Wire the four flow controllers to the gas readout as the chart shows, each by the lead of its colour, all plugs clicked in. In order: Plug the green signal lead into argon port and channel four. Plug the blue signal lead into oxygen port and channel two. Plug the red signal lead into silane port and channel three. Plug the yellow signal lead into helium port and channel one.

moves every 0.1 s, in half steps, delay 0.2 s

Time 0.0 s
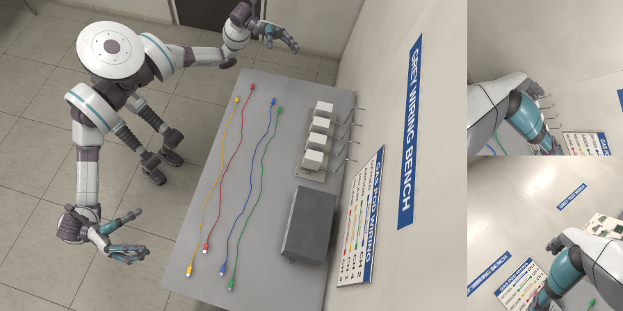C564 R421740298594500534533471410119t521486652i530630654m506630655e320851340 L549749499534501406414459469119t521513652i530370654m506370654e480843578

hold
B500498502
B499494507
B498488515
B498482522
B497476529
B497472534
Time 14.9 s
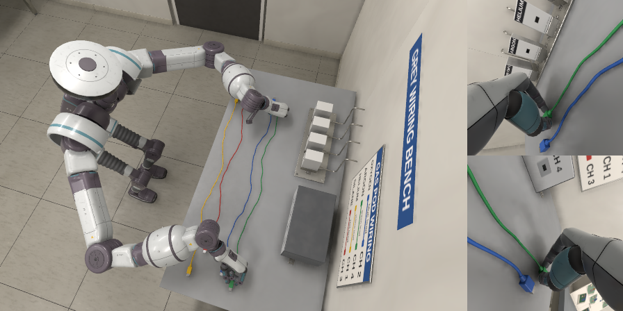C564 R492828267485579441596497472001t521543653i524575655m509554585e366814289 L552830472518580557404502528002t521458653i524425655m509445581e465808547

R505468510500488500500t502509497i502491497m500500496 L501464494500512500500e501480510
R508462517500484500500t501505498i501494498 L501458492500518500500e499476514
R512460523500478500500m500501498 L501456490500524500500
R517464526500470500500t501506499 L503460488500530500500t501493498i501507498m500499499
R517470530500466500500 L505464485500534500500
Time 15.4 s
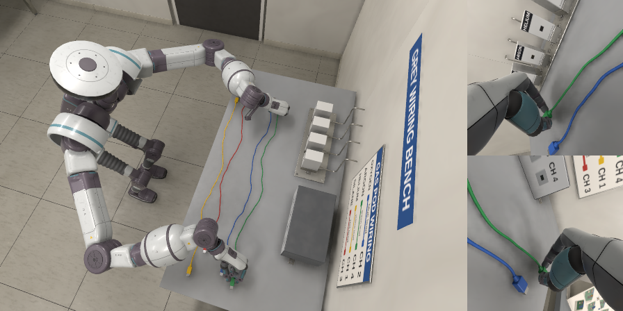C564 R494821270491579439598497482002t521542653i524575655m509554580e366811288 L553822470524580555407502538002t521458653i524425655m509445581e465804550

R519476532502464500500t501509498i501492498m500501499 L504466483498536500500t501492498i501508498m500499499
R519480532502462500500t502510497i501491497 L504470483498538500500t501490497i501509497m500500499
R519482532502462500500t502511497i502489497 L507474485498538500500t502489497i502511497
R519484532502464500500t502512496i502488496 L506478483498538500500t502488496i502512496e490488523
R521488532502464500500t502513496i502486496e493490495 L506478483498538500500t502486496i502513496e490486523
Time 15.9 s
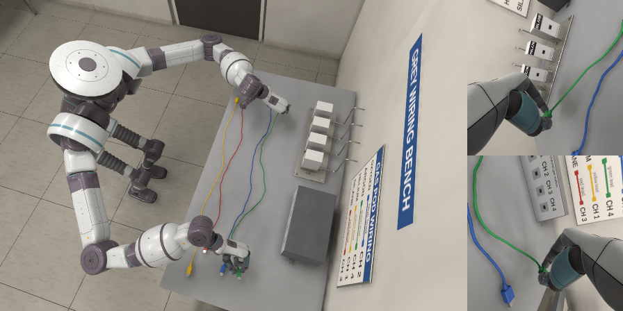C564 R500814278511579439599497515002t521542653i524575655m509556579e364809287 L554813465541580544424502566003t521458653i524426655m509444579e463801556

R521490532500462498500 L507482485500538500500
R521490532500462498500t502513496 L507484485500538500500
R522496534502462500500 L506488483498538502500
R524498534502462502500 L508492483498538502500
R524498534502462500500 L510494483498538500500
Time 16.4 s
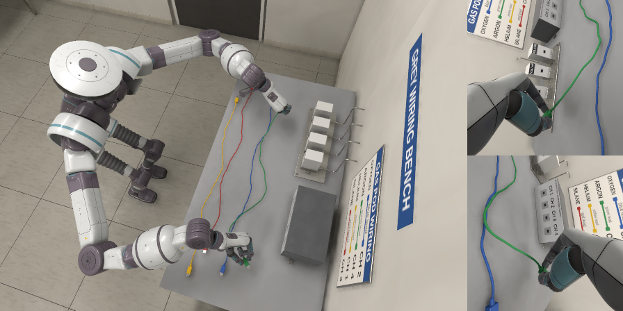C564 R507810289533579448586497550002t521543653i524574655m509556579e364808286 L557807459554580526455502589002t521457653i524426655m509444579e461798560

R524500534502462500500 L510498483498538500500
R524502536502462500500 L510500483498538500500
R526506537500464500500 L510504481500538502500
R530508537500464500500 L512508481500538502500
R532510535502464500500 L514510480498538500500e510500483
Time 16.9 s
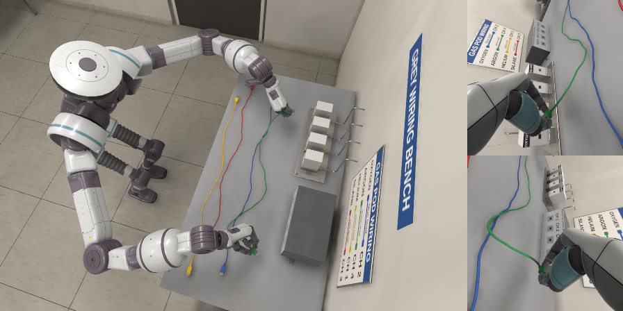C564 R514811299549579462564497577002t521543653i524574655m509556579e370809289 L559807453559581505488502599002t521457653i524426655m509444579e462798559

R533510531502466500500 L518512480498534500500e512504477
R535512529500468500500 L522512480500532500500e517508466
R540514522500472502500 L530514479500528500500
R546518513500478502500 L536516478500522500500
R545518505500486500500 L538518480500516502500
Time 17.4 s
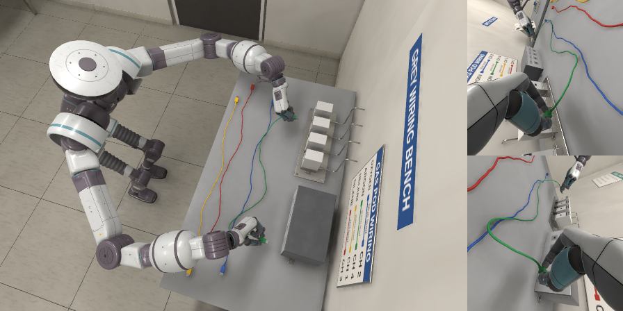C564 R522813307558579478539497592002t521543653i524574655m509556579e383811295 L564809448558580487517503598002t521457653i524426655m509444579e465800552

R540516500500492500500 L535516484500510500500
R530510497500496500500 L527510489500506500500
R520508498t502509497i501491497 L519506494t502489497i502511497m500500499
Rt502507498i501492498 L510504497t501494498i501507498
Rt502506499i501495499 Lt501495499i501506498
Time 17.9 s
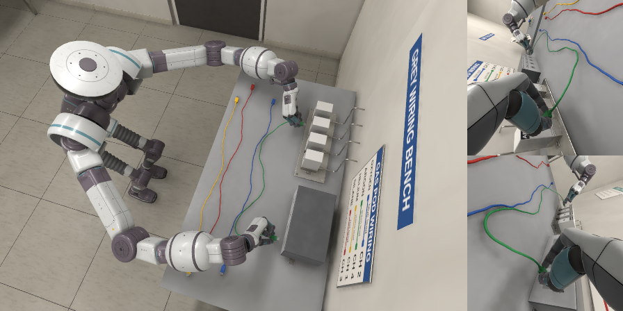C564 R533817308559579485529497596002t521543653i524575655m509556579e393810301 L573813443555581480529504596002t521457653i524425655m509444579e470801541

Lm500500501
Ri501494498m500500501 L500498500
hold
R502500500500498500500
R504498498 L504500500500498500500
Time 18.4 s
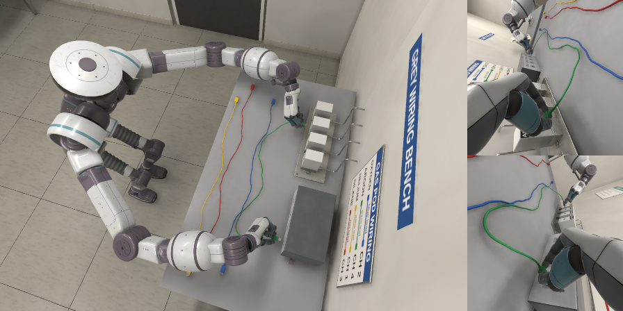C564 R533817308559579484529497596003t522542653i524575655m509556579e393810301 L574814443556581481529503596003t521458653i524425655m509445579e470801541

R504496498 L506500497500496500500
R506496497502500502500 L508500497500494498500
R506498497 L510500497
R508498497 L512502497500498500500
R508500495 L512502495500498500500
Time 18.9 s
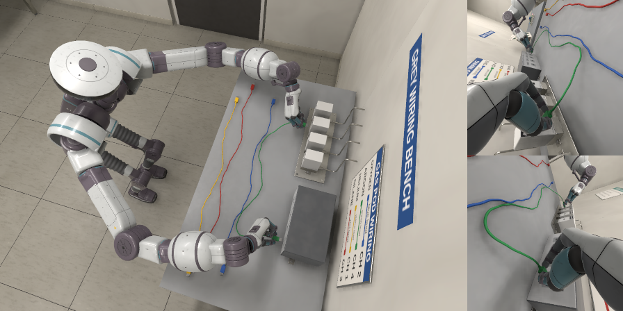C564 R535817308559580486528496596003t522542653i524575655m509556579e395809302 L575813443557580482526503597003t521458653i524425655m509444579e470801540

R508500495 L510500497
R506500497 L508500499
R506500499 L506500499
R506500499 L506500497
R506500499 L506500497
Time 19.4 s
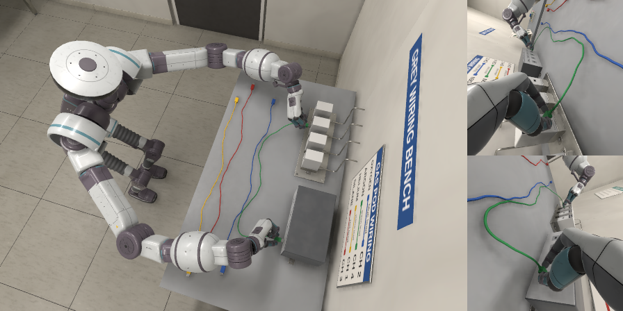C564 R537817307559580486528496596003t522542653i524575655m509556579e397809303 L578814442557580483525503597003t521458653i524425655m509444579e471800538

R506500499 L506502497
L504502500t501492498i501507498
Rt500508498i501493498 Lt501490497i501508498
Rt500509497i501491498 Lt501489497i501509498
Rt500511496i501490497m500500499 Lt501488497i501511497m500500499
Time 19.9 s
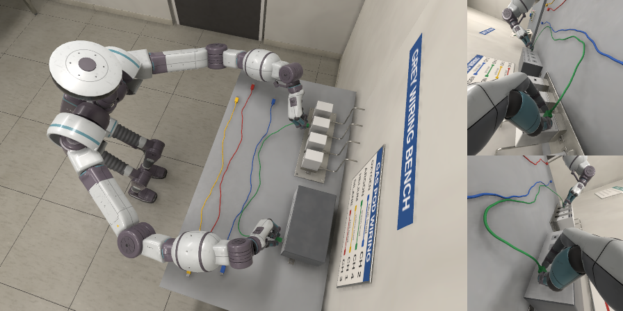C564 R537817307559580486528496596003t523542653i524575655m509556579e398808303 L578814442557580483525503597003t522458653i524426654m509444579e471800537

Rt500514496i502486496 Lt501485495i502515495
R506502497t502521493i504479492m500500501 L506502497t502479493i504522492
R508502497t502522492i504478492m500500501 L510504497502502500500t502478492
R510504497t502523492i504477492m500500499 L512504497t502478492i504522491
R514506497498498500500m500500499 L512506497502502500500
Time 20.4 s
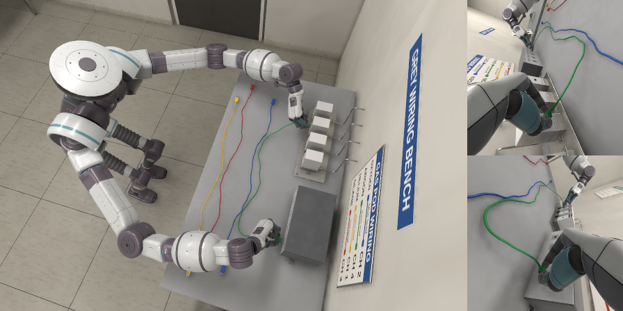C564 R538816307559580486528496596001t522543653i525574655m509556579e399808304 L579813441557580483525503597001t522457653i525426655m509444578e472800536

R514508497 L514508497
R514508497498498500500 L514508497
R515510494 L515508494
R517510494 L517510494502500500500e503490492
R519512494 L517510494
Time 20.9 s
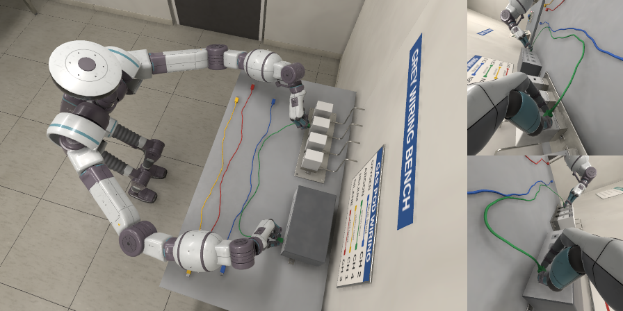C564 R539816306559580486527497596001t524543653i526574655m509556579e401807305 L580814441557580483526502596001t523457653i525426654m509445578e472799534

R519512494 L519510494
R519514494 L519512494
R518512496 L515510494
hold
hold
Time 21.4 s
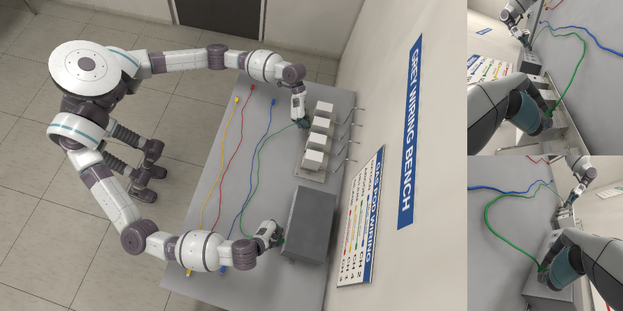C564 R540817306559580486527497596001t524543653i526574655m509556579e402807306 L581814441557581484527501596001t524457653i526426654m509445578e473798533

R510508497 L510508497
R504506498e493494493 L506504499
R500502500 L502502500
R498500500t500517494i501482493 L498500500t500483494i501517494
R500500500t500506498i500494498 L500500500t500494498i500506498
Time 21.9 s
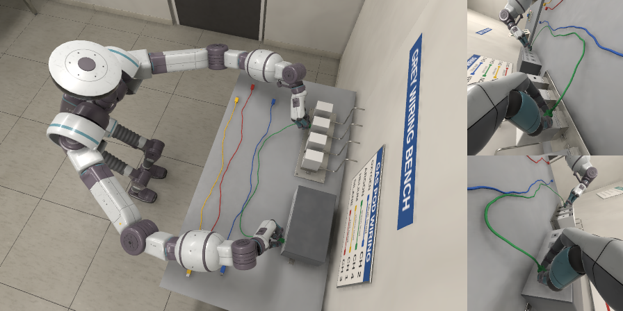C564 R540817306559580486527497596001t523543653i526574655m509556579e401806305 L581814441557581484526501596001t523457653i526426654m509445578e473798534

R504498500t501500500i501500500 L504498500t501500500i501500500
Rt501500500i501501500 L504498500t501500500i501499500
Rt501499500 Lt501501500
Ri500501500 Lt500501500i500500499
Rt500497500i500502500 Lt500503500i500498500
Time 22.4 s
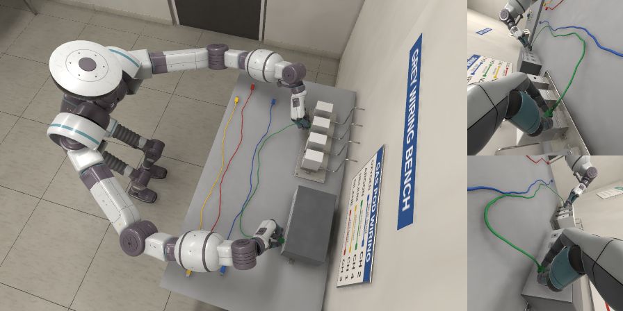C564 R540816306559580486527497596005t524541653i525576655m509556579e401806305 L581813441557581484526501596005t524459653i525424655m509445578e473798534

Rt499493500i499507500m500499504 Lt499508500i499493500m500501504
Rt498491500i498507500m500500507 Li498491500m500500507
Rt498494500i498505499m500500507 Lt499505500i498495500m500500507
Rm500500508 Lt499502500m500500508
R498500500i499500500m500500506 L498500500m500500507
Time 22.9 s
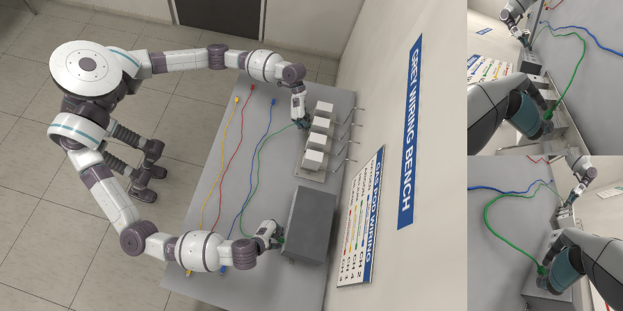C564 R540816306559580486527497596016t523533653i524584655m509555585e401806305 L581813441557581484526501596016t522467653i524416654m509445585e473798534

R488492501500502500500t499500500m500500503 L490492503m500500503
R478482502500504500500m500500502 L481482508500496500500m500500503
R462472500500512500500m500500502 L468470519500488500500
R449468497500520500500 L457466529498480500500
R443470492502530500500m500500502 L455468533498472500500
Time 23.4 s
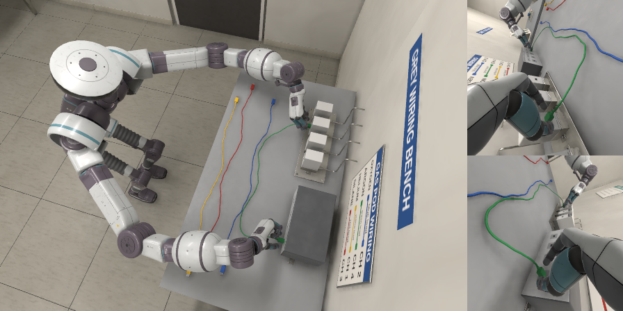C564 R536813306558580483531498595017t521532653i523584655m509555591e396806301 L578810443558581486522501597016t522468653i523416654m509446592e471797539

R446476487502534500500 L459474534500466500500
R452486483502536500500 L467480534500464500500
R458490480500538500500 L471484533498464500500e481484546
R460492480500538500500 L475488533498462500500
R460492482502538500500 L475490533500462500500
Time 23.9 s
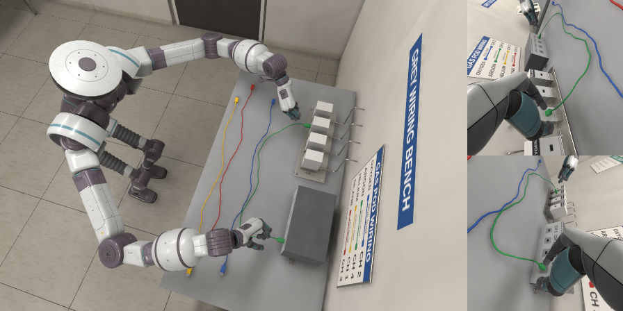C564 R520807301548580464563497578017t521532653i523584655m509555593e379807292 L567803454559580506488502599016t522468653i523416654m509445592e465795554

R460496480502538500500 L475494533500462500500
R460498480500538500500e464488484 L475496533500462500500
R460500478500538500500 L475502533500462500500
R461500478500536500500 L475504533500464500500
R461504478500538502500 L477510535500464500500
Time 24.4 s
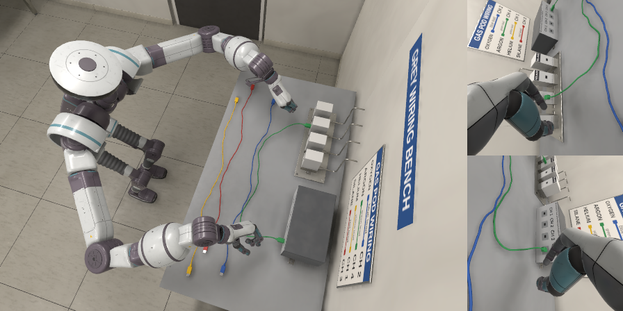C564 R510806295535580451584496554017t521532653i523584655m509555593e369805287 L560802462555580524457502590016t522468653i523416654m509445592e461793561

R460506478500538502500 L477514535500462500500
R459508476500538500500 L476518537500462502500
R459508476498538500500 L475520535500462500500e497500506
R459512476498538502500 L475524535500462500500
R459514476500538502500 L478528537500462502500
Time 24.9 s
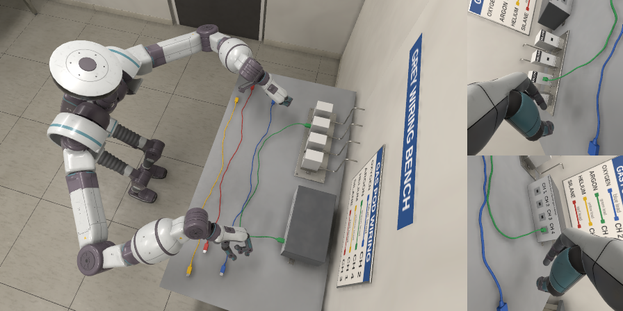C564 R497808288514580442598496518016t521532653i523584655m509555593e363805285 L553806474542581542426503568016t522468653i523416654m509445592e459794564

R461518476500538500500 L479530534500462502500
R463520478500536500500e494500499 L479532532502464500500
R468522481498532502500 L483532526502468500500
R474520487498528502500 L486532522502472502500
R483522492500524502500 L490532515500478502500
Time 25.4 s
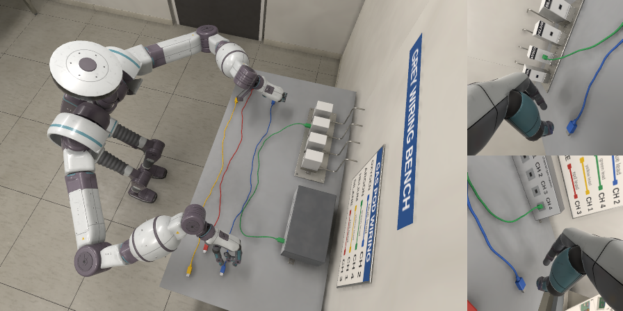C564 R487813282496580441599496487016t521532653i523584655m509555593e361806285 L547813482528581552410504543016t522468653i523416654m509445592e459797564

R489524493500520502500 L495528511500482502500
R493522495500514502500 L497524506502488502500
R498518496500508502500 L498518502502492500500
R500510498498504500500 L500510500
L500502500500498500500
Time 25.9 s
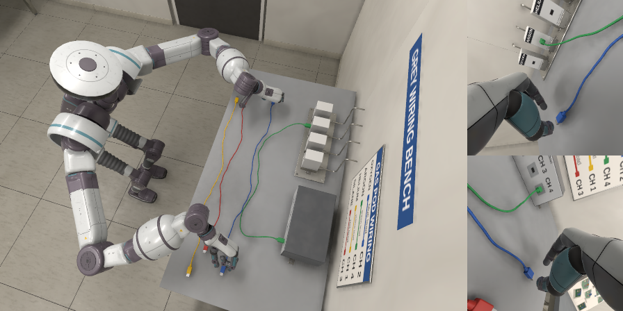C564 R484818280485581443596497471016t521532653i523584655m509555593e362808286 L545821485519581556404503529016t522468653i523416654m509445592e459800563

R500500502500500500500
hold
L500502500
R500508500 L500508500e500498500
R498516500 L500516500e498498502
R498526502 L500524500
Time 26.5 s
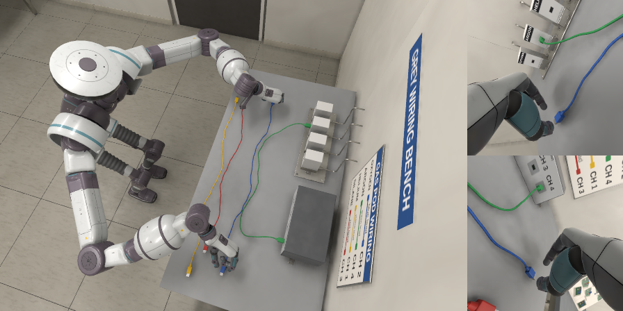C564 R484819280486580442596497471016t521532653i523584655m509555593e362809286 L545821485519581556404503528016t522468653i523416654m509445592e459800562

R498530502 L500530500
R498530502 L500530500
R500524500t500502500i500497500 L500524500t499499500
R500518500t500505500i501494500 L500516500t500495500i500503500
R500512500i501493500 L500510500t500495500
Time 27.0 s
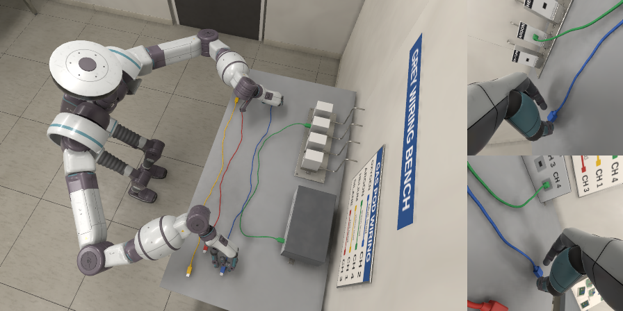C564 R483826281485580442596497471016t521533653i523583655m509555593e361811286 L545828485519581556404503528016t522467653i523416654m509445592e458803563

Rt500504500i501493500 Lt500496500i500503500
Rt500504500i501494500 L500502500t499496500i500503500
Rt500504500i501493500 Lt500496500i500503500
Rt500504500i501493500 Lt500496500i500503500
Rt500502499i500495498m500500499 Lt500496500i500503500
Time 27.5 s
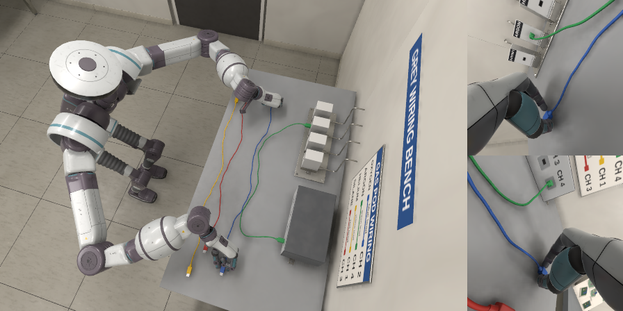C564 R483828281486580442596497471005t522539653i524574656m509555593e360812286 L545830485519581556404503528007t521461653i523421654m509445592e458803563

Rt500508497i501491496m500500497 Lt500496500i500503500
Rt501511497i502490496m500499496 Lt500499500i500504500
Rt501507498i501495498m500499496 Lt500497499i500502499
Rm500500496 L500498500t501492498i501507498m500500497
R502490502500498500500m500500496 L502490500t502487495i502511496m500501496
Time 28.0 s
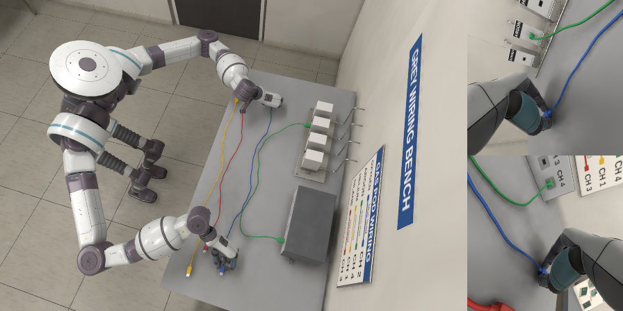C564 R483828281486580442596497471003t521539653i524572655m509554590e360812286 L545830485519581556404503528003t521458654i523423655m509445592e458803563

R505478508500494500500t501505499m500500496 L502478498500504500500t502487496i502512497
R510468515500488500500 L504466498500512500500t501487496i502513496m500500496
R514464523500482500500m500500496e508482497 L508458495500518500500m500500496
R521462530500476500500 L509456493500524500500m500500496
R526464536500472500500t501507498i501493498m500500497 L511460491500530500500m500500496e490476523
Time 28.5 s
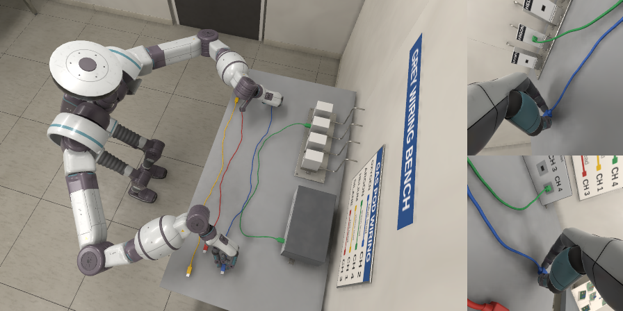C564 R486822284490580441598497479004t521539653i524572655m509554584e361810286 L546823485523581554407503535001t521456653i524424654m509446586e458801564

R530470541502466500500t501508498i501492498m500501497 L515464490500534500500
R533474545502464500500t501509498i501491498 L515466490498536500500m500500496
R533478545500462500500t502511498i502489497 L515472488498538500500
R533482545500462500500t502512497i502488496 L517474490498538500500
R535486545502462500500t502513496i502486495 L517478490498538500500t502488496m500499498
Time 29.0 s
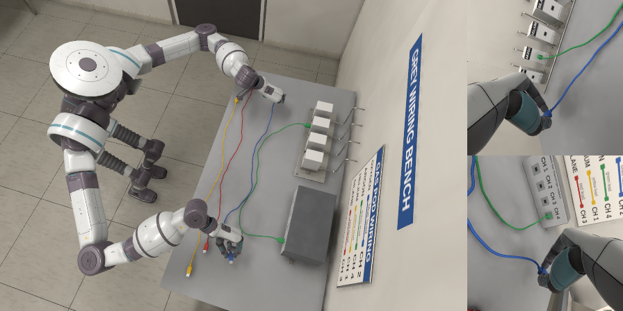C564 R493814293506580441600497507004t521540653i524572655m509555579e364808286 L550814482537581546420503560001t521456653i524424654m509446581e455796569

R535488545502462500500 L517480490498538500500
R535490543502462500500 L519484490500538500500
R535492545502462498500e515496505 L519486490500538500500
R537494546502462498500e519496506 L519488488498540500500
R537496546502462500500 L519490490498538500500
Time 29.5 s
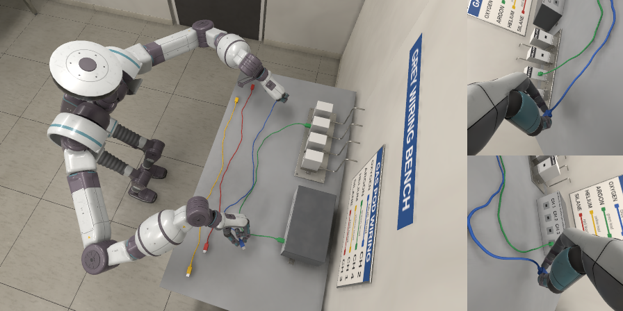C564 R503811306526580446591498541003t521540653i524572655m509555579e368807287 L555809478550581531445502584001t521456653i524424654m509445579e453794573

R539498548502462500500 L521494490498538500500
R541500548502462500500 L523496488498538502500
R541502548500462500500 L523500488500538502500
R541506548500464500500 L523502488500538500500e512500485
R543508550502464500500 L525506487498538500500e514502480
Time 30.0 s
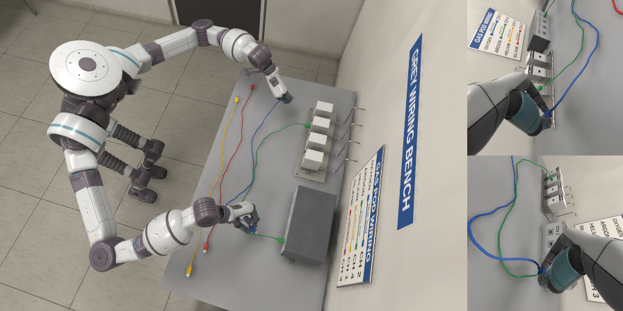C564 R516810321545580461569497573003t521540653i524572655m509555579e377808291 L561806474557581509481502598001t521456653i524424654m509445579e454794571

R547508549502462500500 L527508487498538500500
R551510545500464500500 L531512487500534500500
R552516539500468500500 L535516486500530500500
R553518531502474500500 L541516484500528500500
R553516523502478500500 L545516483500524500500
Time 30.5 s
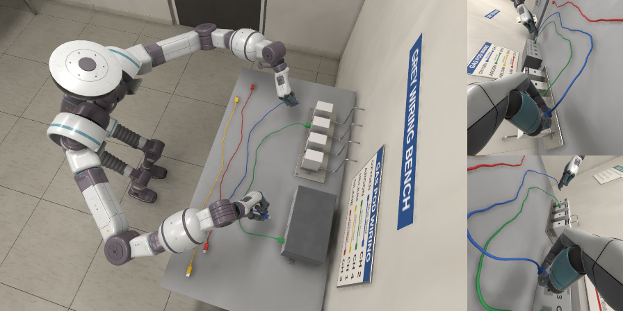C564 R528812333554580476543497590003t521540653i524572655m509555579e391810299 L568809470558581491512503599001t521456653i524424654m509445579e460796563

R548516513500486500500 L543516484502516500500
R541514504500492498500 L537514486502508500500
R530512499500496498500 L529510489500504500500
R520506496t502511497i502490496m500501499 L519506494
R510502497t502507498i501494498 L510504497
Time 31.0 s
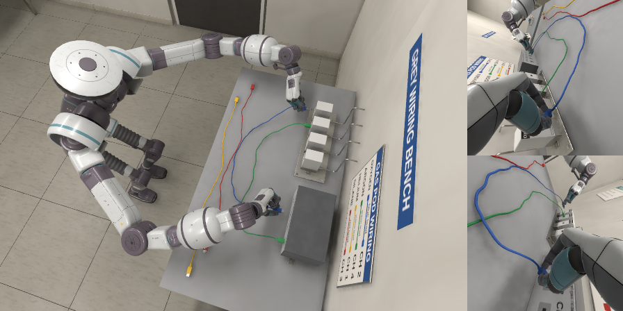C564 R541817338558580486529496596003t521540653i524572655m509555579e402810307 L580813465555581481528504596001t521456653i524424654m509445579e467797550

Rt502506499i501495499
Rm500500501
Rt501505499
hold
hold
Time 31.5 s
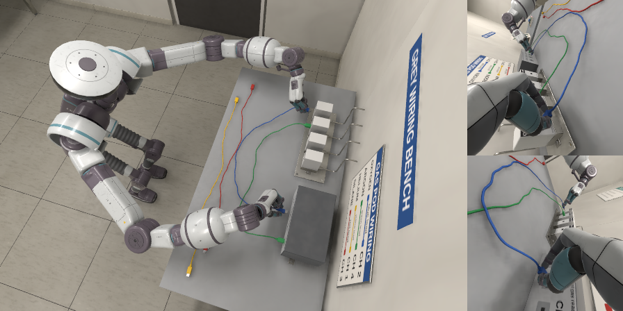C564 R543817337558580486529496596004t522540653i524573655m509556579e403810308 L581814465555581481528503596001t521456653i524424654m509445579e467797548

R502500500500500502500 L502500502
R506500497 L506500501498498500500
R508500497500500502500 L510500499496498500500
R508500497 L510502497494498503500
R510500495500502502500 L510502497
R508500495 L510500499
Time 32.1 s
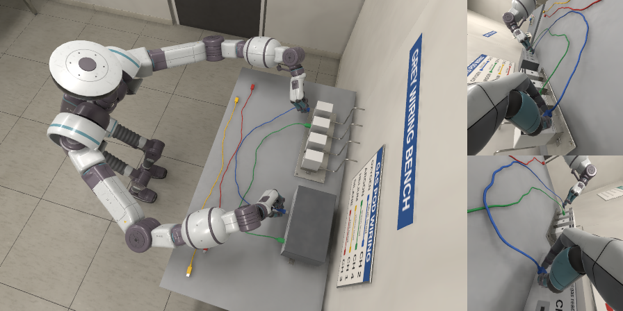C564 R544817337557581486529496596004t522540653i524573655m509556579e405809309 L582814465555581480527505596001t521456653i524424654m509445579e468797547

R508500497 L508498497
R506500497 L506498497
R506500497 L506500499t503488496m500499500e502492500
R506500499e504492500 L506500499
R506500499 L506500499
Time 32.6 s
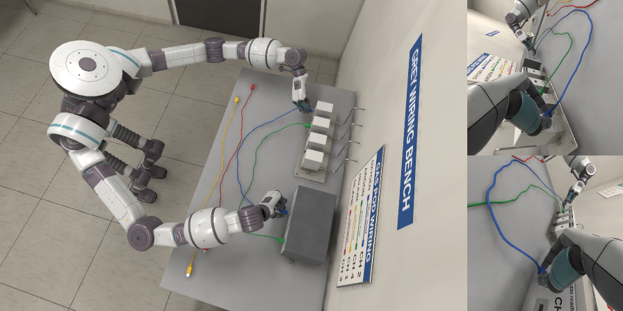C564 R546817336556582485530497595004t522540653i524573655m509556579e407809310 L584814464554581479527507596001t521456653i524424654m509445579e469797545

R506498497 L506502497
Rt500506498i501493497
Rt500508498i501491497
Rt500509498i501491497
Rt500511497i501490497m500500499
